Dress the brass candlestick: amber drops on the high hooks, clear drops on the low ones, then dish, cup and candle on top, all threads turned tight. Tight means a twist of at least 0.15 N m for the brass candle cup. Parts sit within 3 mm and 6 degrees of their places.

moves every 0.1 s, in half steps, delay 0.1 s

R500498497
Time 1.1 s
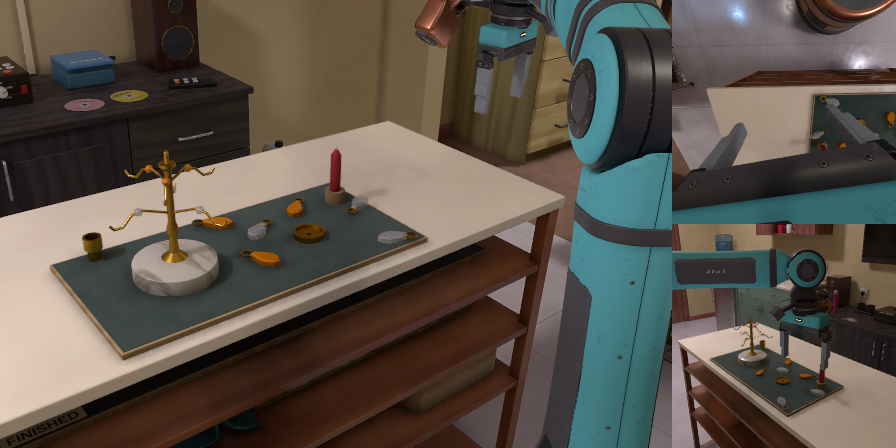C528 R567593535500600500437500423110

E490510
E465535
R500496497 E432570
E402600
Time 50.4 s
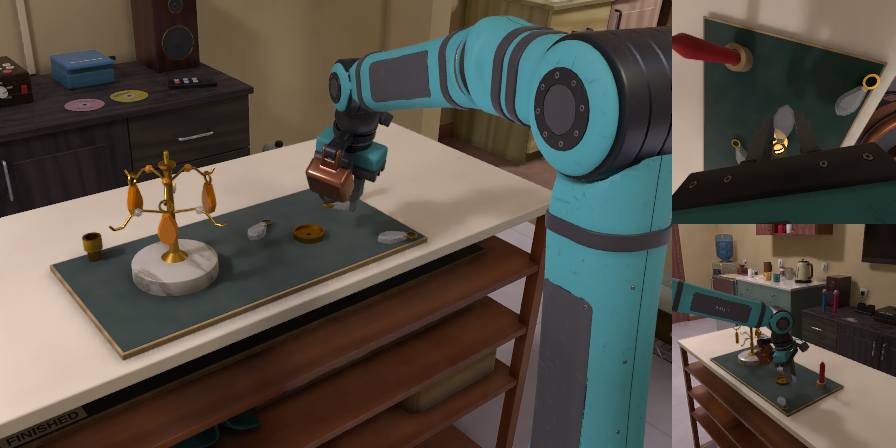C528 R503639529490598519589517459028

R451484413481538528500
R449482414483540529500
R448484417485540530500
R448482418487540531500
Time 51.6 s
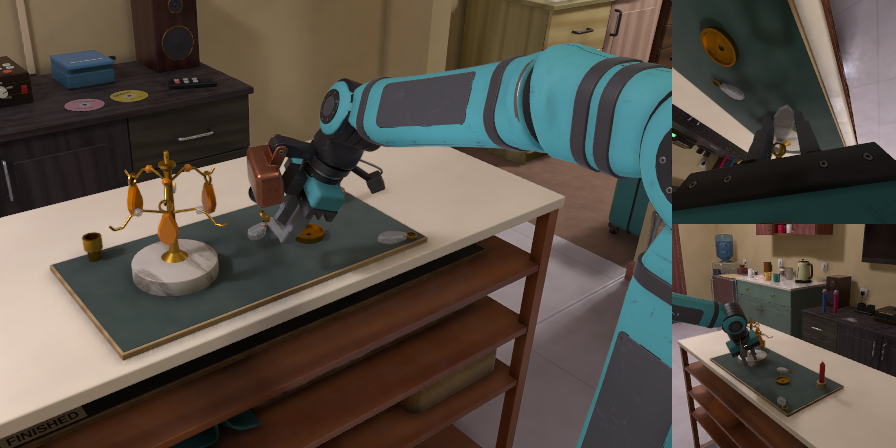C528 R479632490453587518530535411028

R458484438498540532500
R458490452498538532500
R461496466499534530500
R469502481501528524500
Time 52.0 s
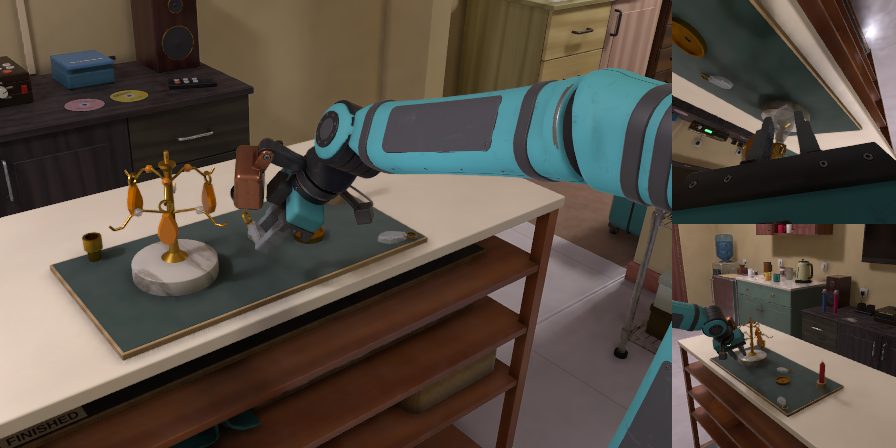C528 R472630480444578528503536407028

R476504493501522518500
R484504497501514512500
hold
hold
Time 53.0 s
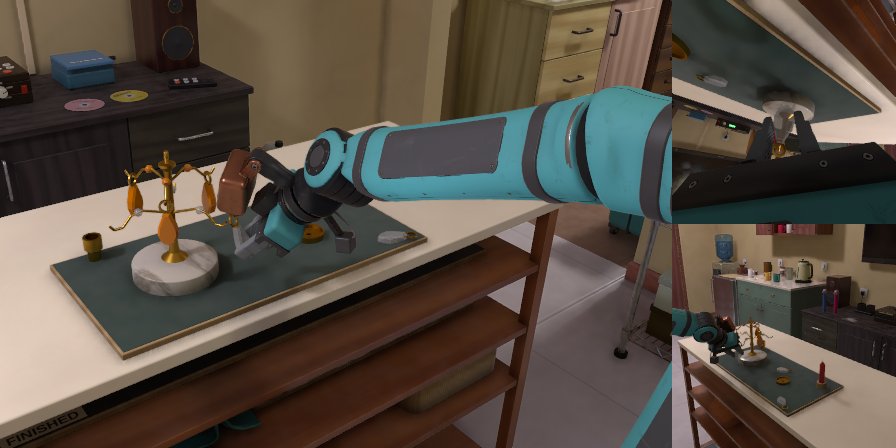C528 R467631478439570537484536408028

R477510510508498521500
R475512510510500525500
R475512509511500526500
R479512506509500527500
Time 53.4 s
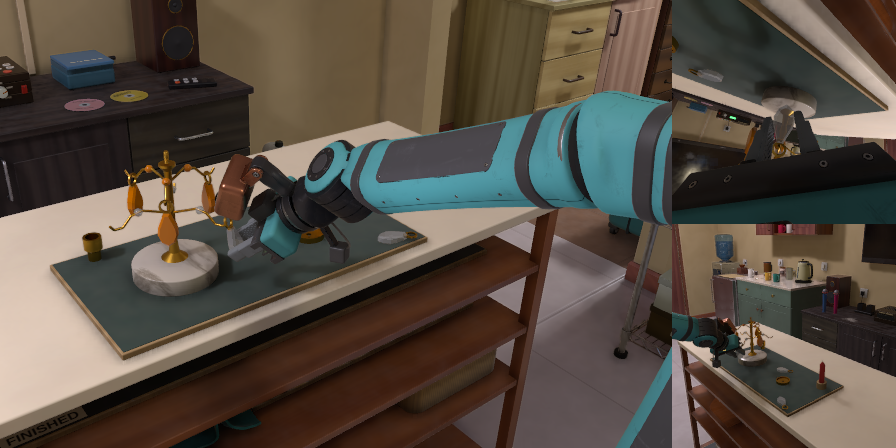C528 R464633479433563539482538409028

R479510507510500527500
R481510506508500527500
R483506506509500527500
R487506506508500523500
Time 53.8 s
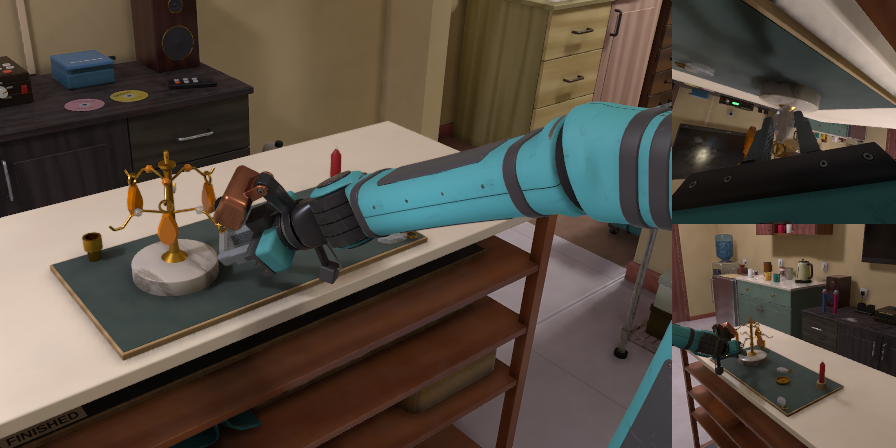C528 R460635481425550542476539411028

R491504505507500519500
R493504504504502513500
hold
hold
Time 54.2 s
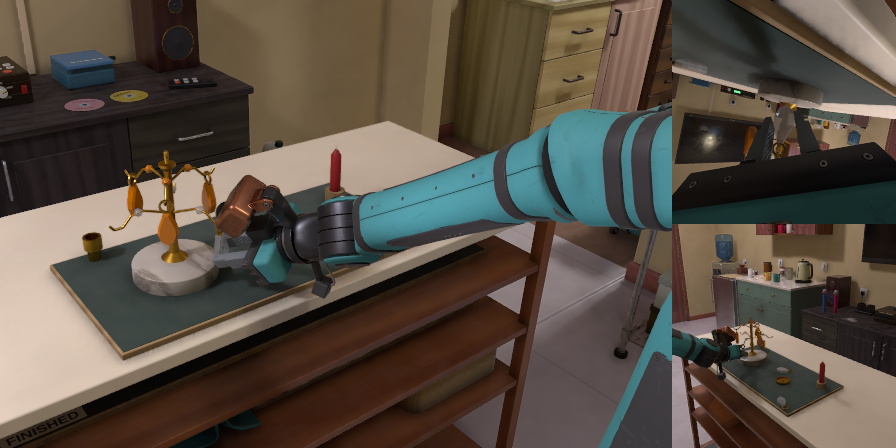C528 R458636481420540544472540413028

hold
hold
hold
R501496497502500499520
hold
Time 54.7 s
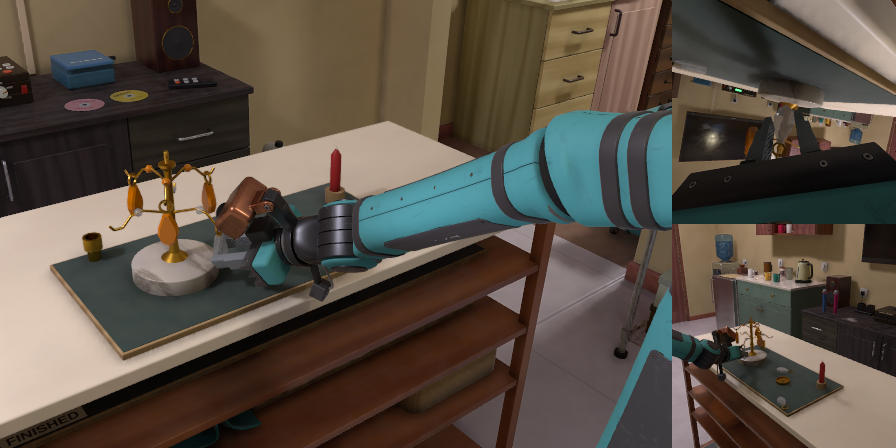C528 R458637482419539544471539413028

hold
R502498499
R509498497
R522498491
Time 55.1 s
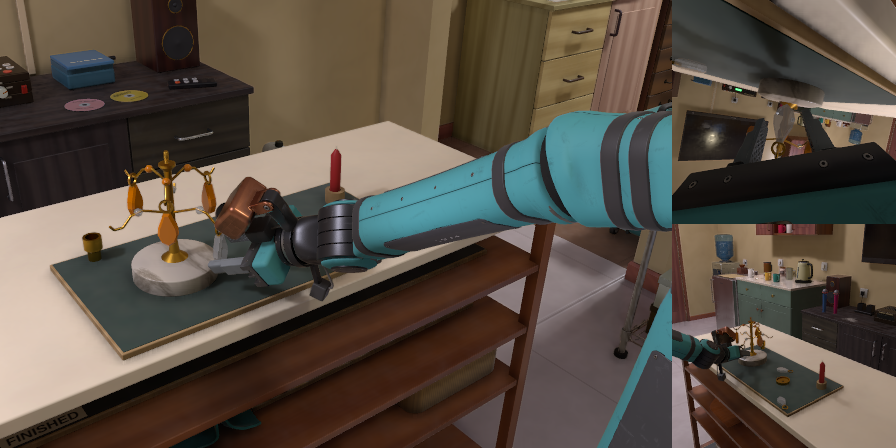C528 R458636482419539545471540413048

R545498489497496499500
R567500492495492497500
R588502511492488494500
R601506535489484491500
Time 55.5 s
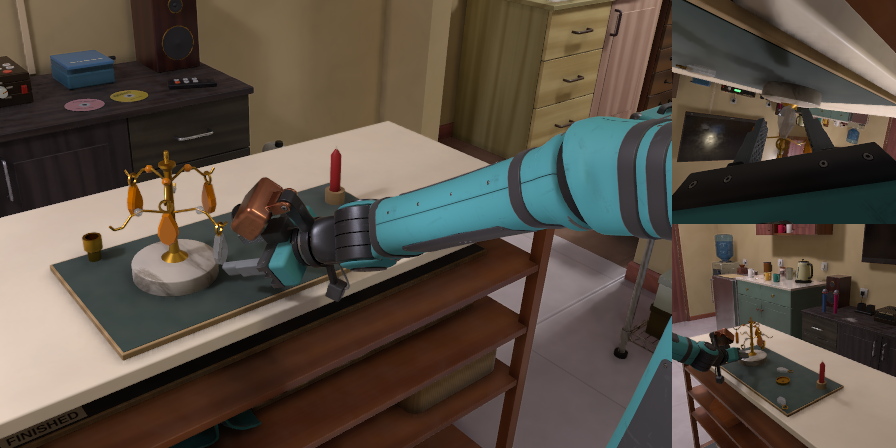C528 R465637480419540542473539412048

R610506558486480487500
R614508574484478486500
R616506579482478485500
R616506579483478487500
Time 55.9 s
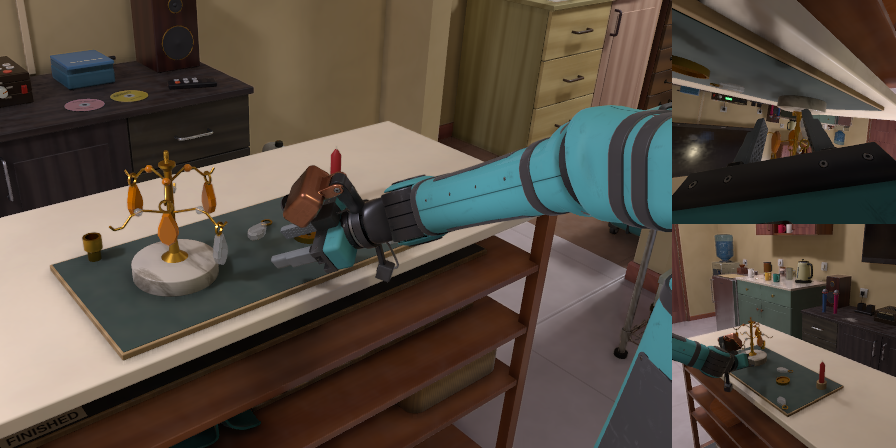C528 R482637489417547530485534407048

R616504579482476486500
R616504579482476486500
R615502581481476483500
R616500580482476484500
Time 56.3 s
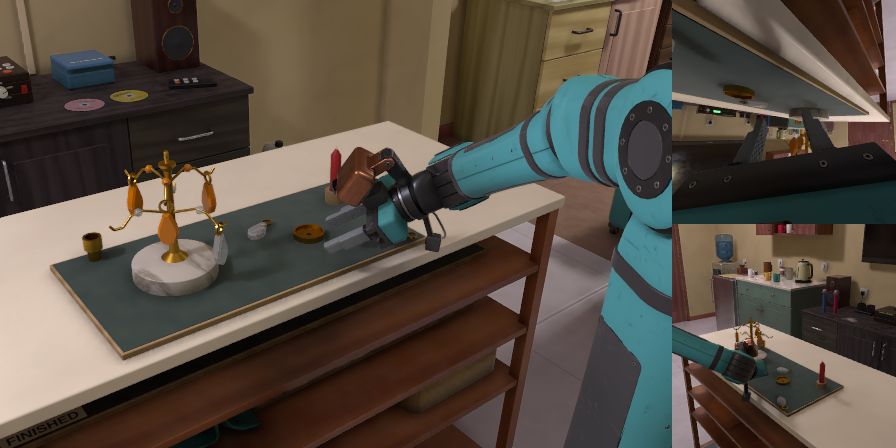C528 R500638502418555515500525403048

R615500580482476484500
R616498580481474485500
R609500576479474484500
R598504569478474483500
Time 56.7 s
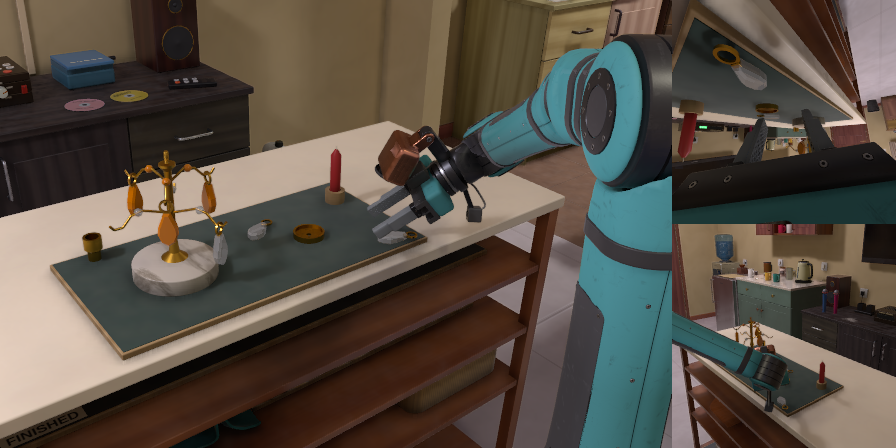C528 R518639514422563498514514402048

R573510551480476484500
R541516531484480487500
R513516513490486491500
hold
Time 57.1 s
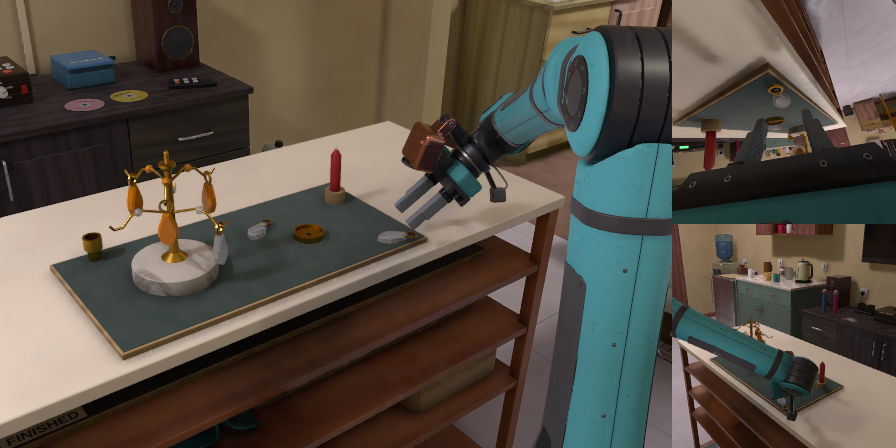C528 R530641523430568480528501404048

hold
hold
hold
R491508495
R481516492
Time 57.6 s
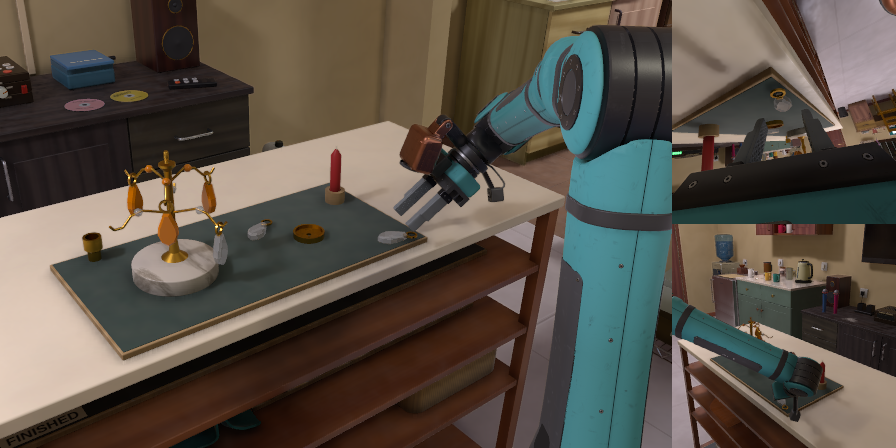C528 R530642523430568479530500404048

R472526489
R468528488500498500500
R468530488
R470526489
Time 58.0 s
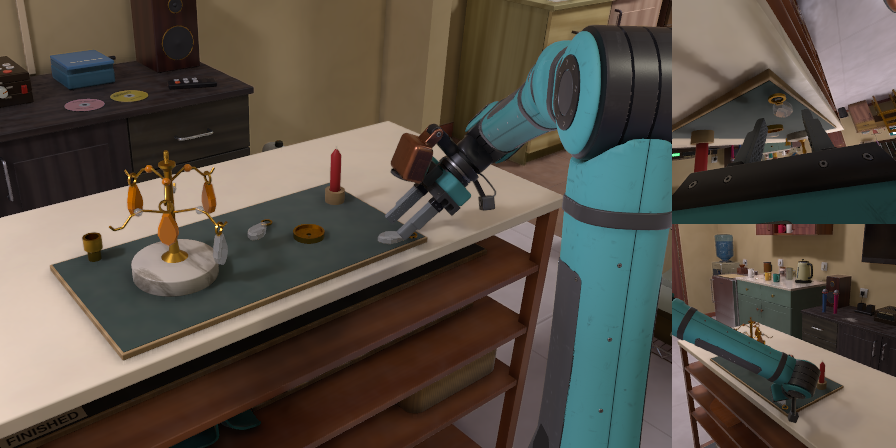C528 R525646522430568478530500405048

R478518491
hold
hold
R501498498500500500476
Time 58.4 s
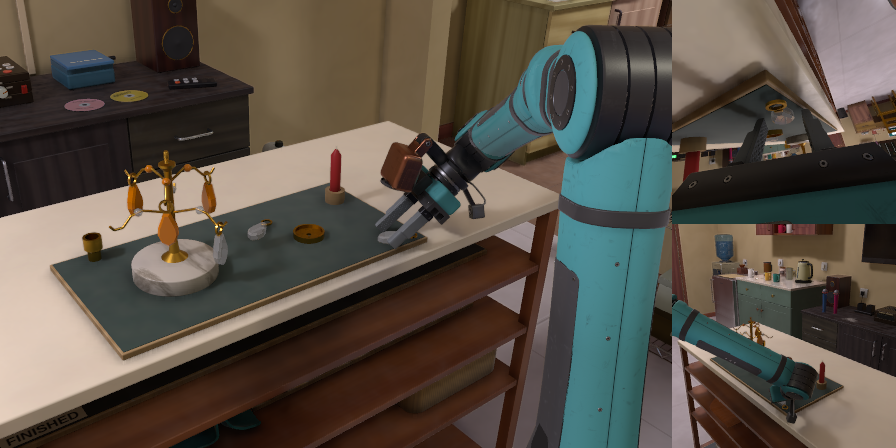C528 R522649521431568478530500405048

R501498498
hold
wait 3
R501482498500502500500
R499468497501504498500
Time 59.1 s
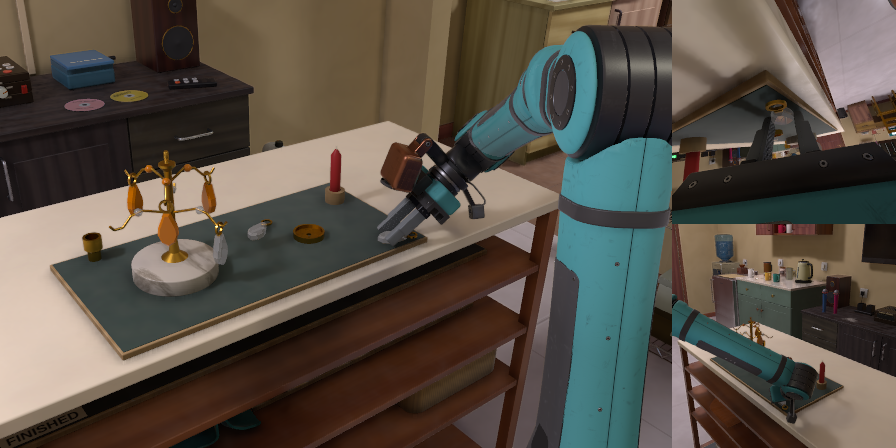C528 R522649521431568478530500405028

R494456500501512492500
R485454502503520482500
R467460505503530476500
R450466508502534469500
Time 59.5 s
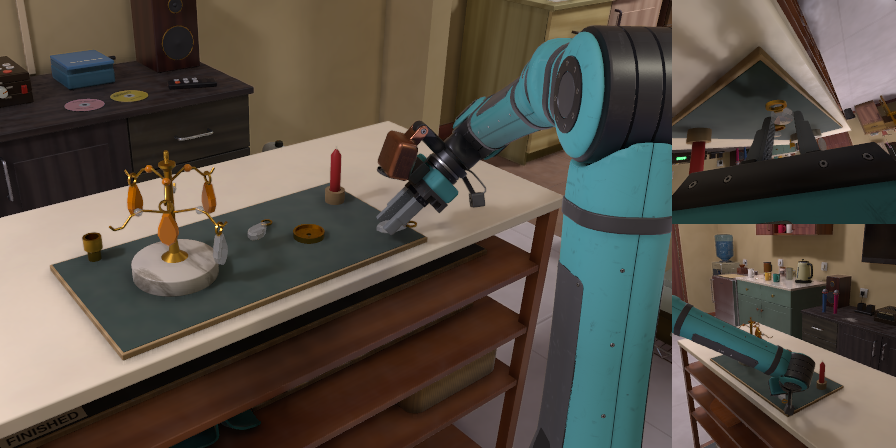C528 R521644521433572483524499403028

R436472510501538467500
R425476512499540467500
R416480510498542468500
R413482509496542470500
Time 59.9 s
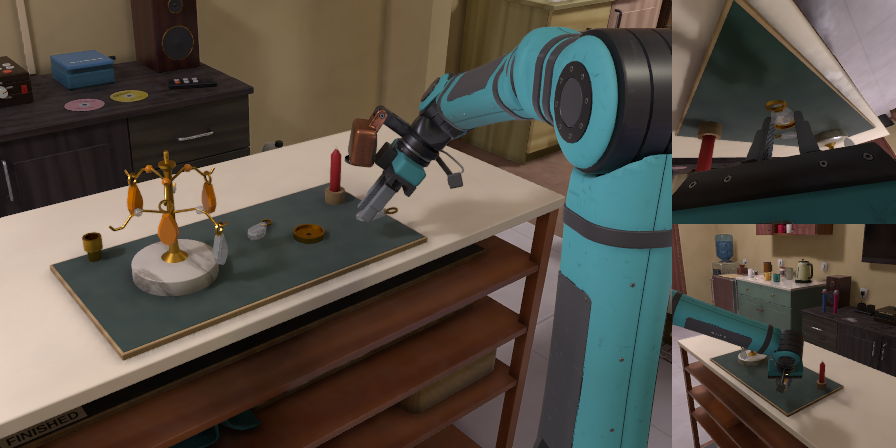C528 R511640523445583495503496400028

R410484508494542470500
R410482508492542470500
R410484507490542471500
R409482505491542471500
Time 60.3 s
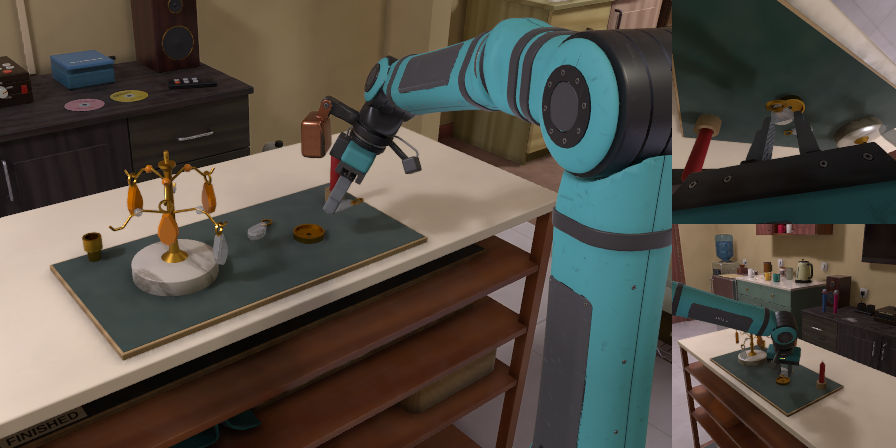C528 R496638525460592503479494402028

R410484504489542474500
R409484503488544474500
R411486502486544475500
R410488501487544475500
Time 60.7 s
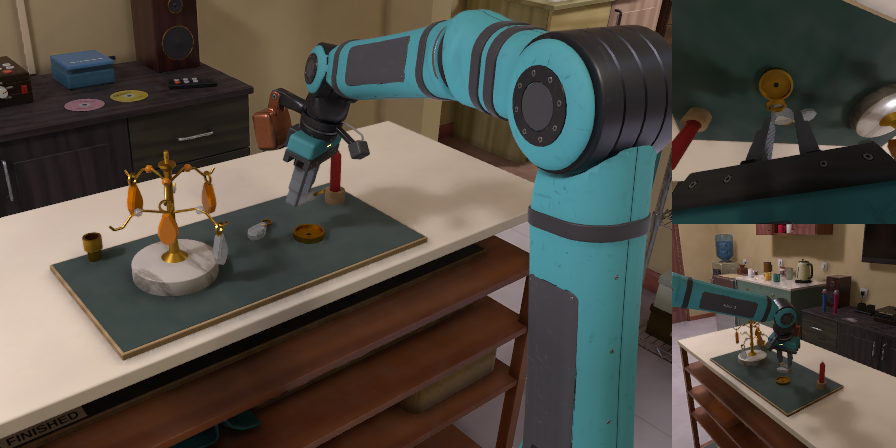C528 R482635526475597504456493411028

R410488498485544476500
R411488497484544477500
R412490497482544478500
R409490497482544478500
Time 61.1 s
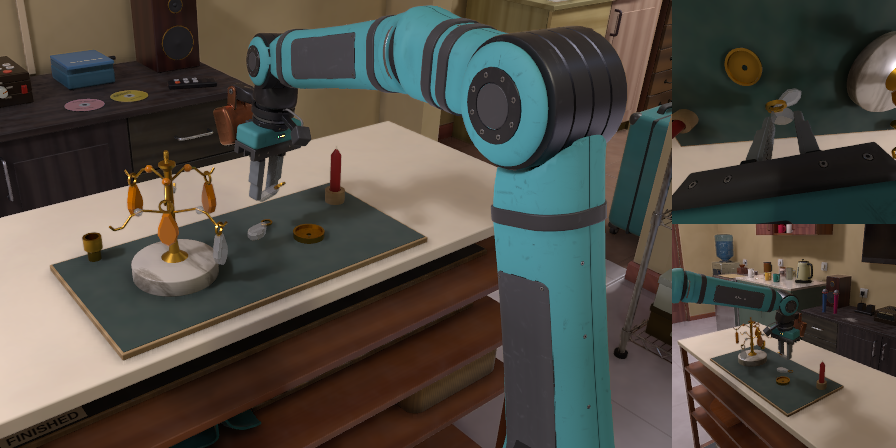C528 R468634526489599500434493425028

R410490497481544480500
R409488497480544481500
R410488496477542481500
R410488494476542482500
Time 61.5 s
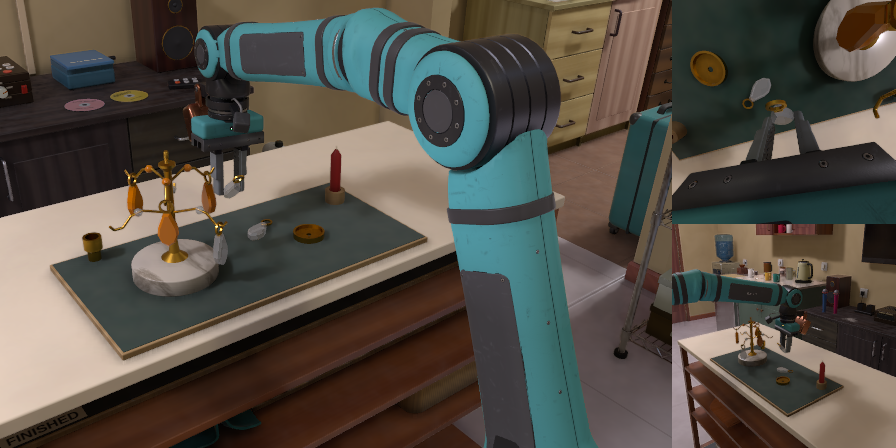C528 R453633526500600491417495444028

R415490491476542482500
R422492488477544485500
R435498482476542486500
R450502475477540488500
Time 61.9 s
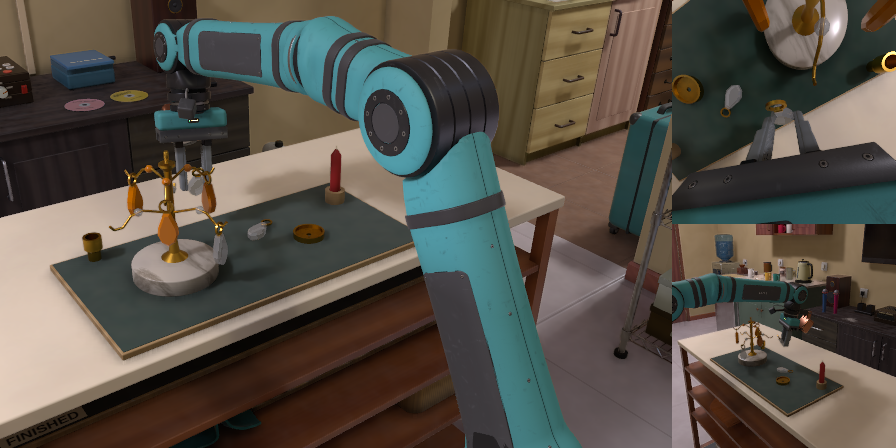C528 R440631525505597477406497465028

R466506474480532491500
R482506474485524494500
R492502482491514496500
R498500489
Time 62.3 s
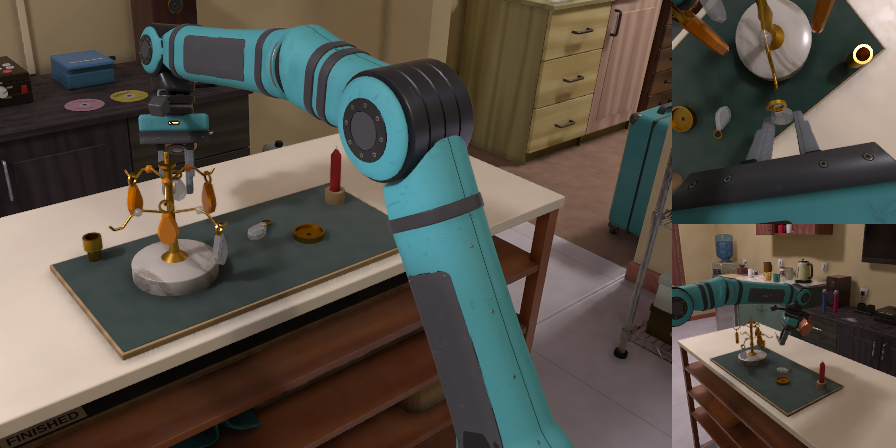C528 R434633521505594466401499483028

hold
hold
hold
R502502490494500501500
R503506482488500500500
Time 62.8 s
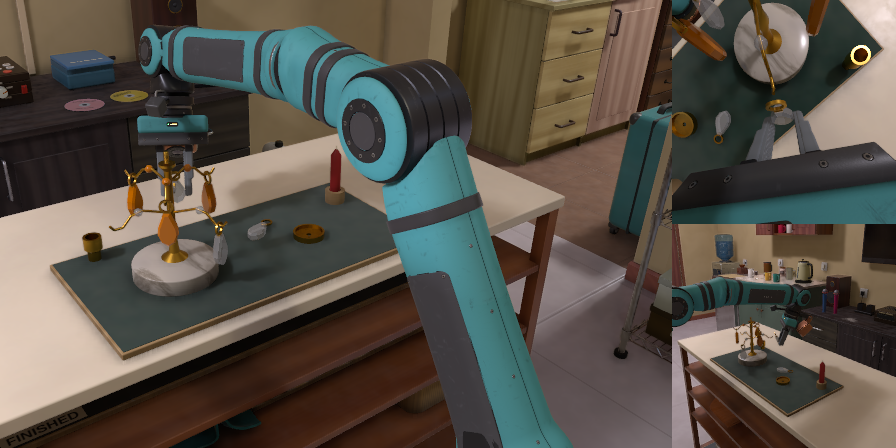C528 R434633520505593464401500484028

R504512472480500499500
R507514469476500498500
R505516466470500497500
R508516465466500495500
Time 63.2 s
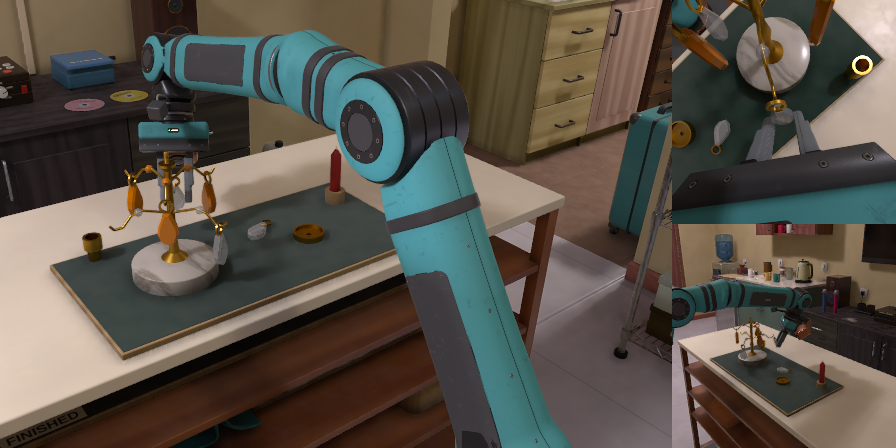C528 R434635517506589455401498485028

R506514464464500494500
R505512466464500495500
R504510472468500495500
R505508481474500496500
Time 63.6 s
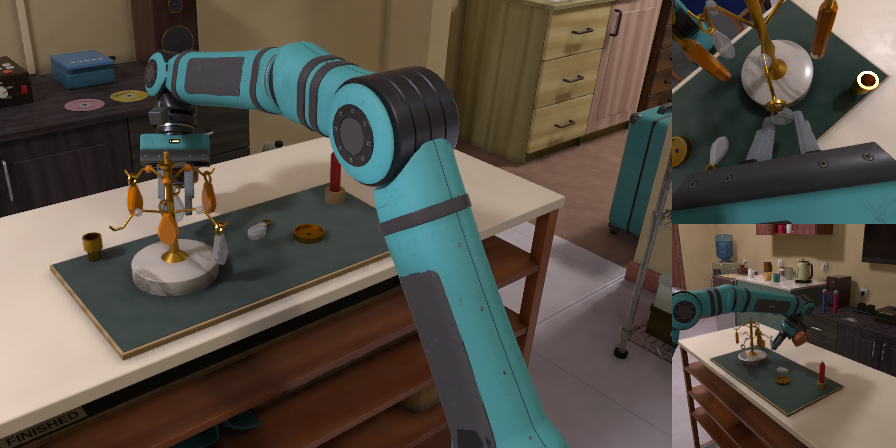C528 R435638512508579439401498485028

R504504488
hold
R501498496
hold
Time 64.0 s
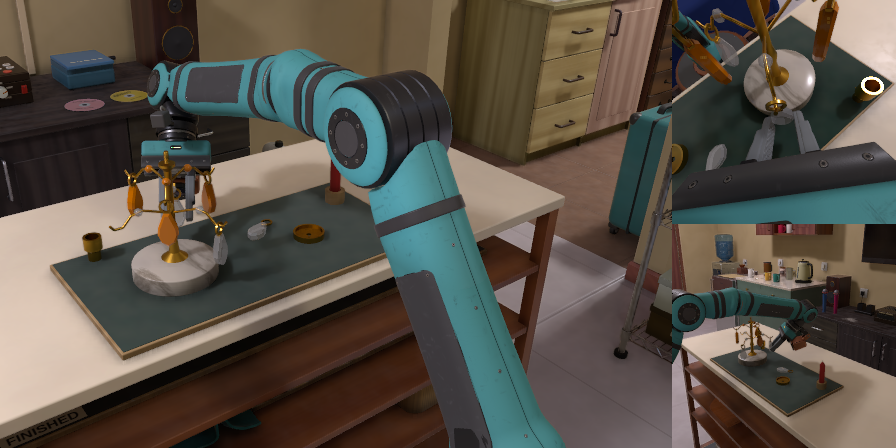C528 R436639510509573432401498485028

R501498496500500500500
hold
R500498498500500500521
hold
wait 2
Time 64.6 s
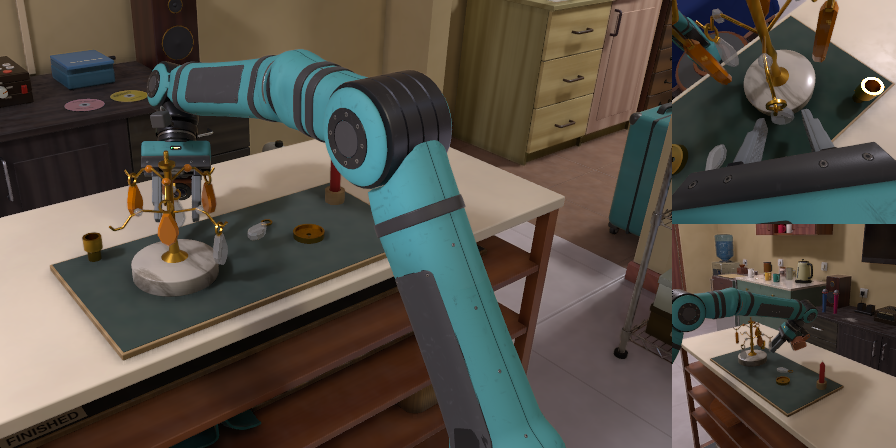C528 R436639510509573432401498485049

R499498504
R498498516
R503498537502502500500
R512496554504502501500
R539494562508506501500
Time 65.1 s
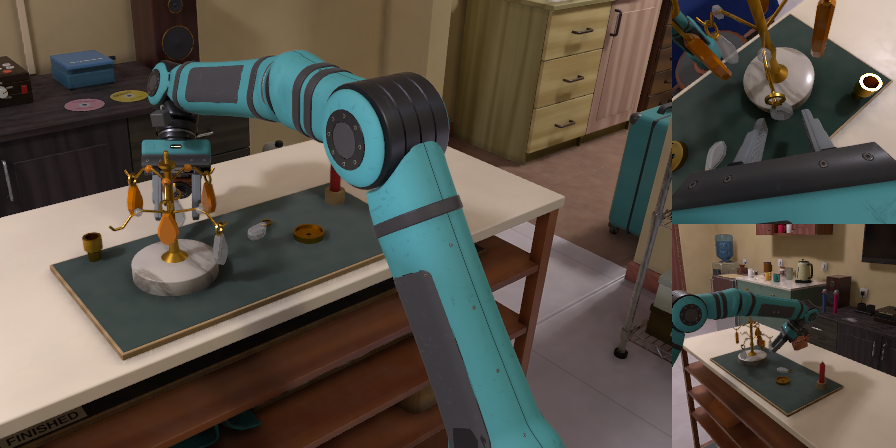C528 R435639512509573432401498485049

R573492557510508499500
R602494548512510500500
R618494541514510500500
R619496537514510500500
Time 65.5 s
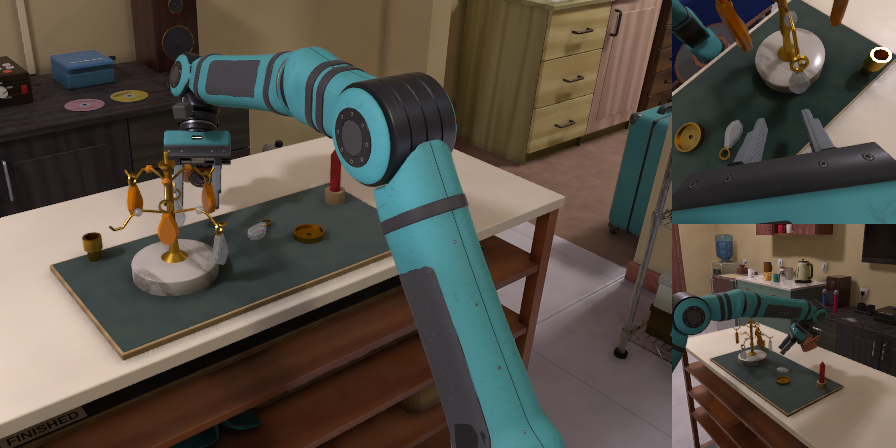C528 R444639522506576435401499489049

R611496533514510499500
R591502521512508499500
R564512506508506499500
R536516494506502498500
